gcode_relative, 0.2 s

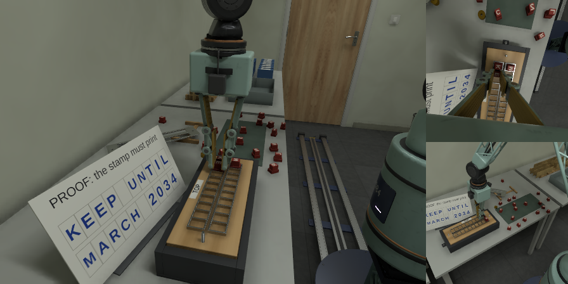R 609 225 104, 0 0 -100, -100 0 0, 18. Base. Camera 511 770 413, 18 -88 -43, -98 -22 3

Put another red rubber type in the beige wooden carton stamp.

G91 G1 X-0.2 Y-0.1 Z0.6 A0.0 B0.0 C0.0 S33.4
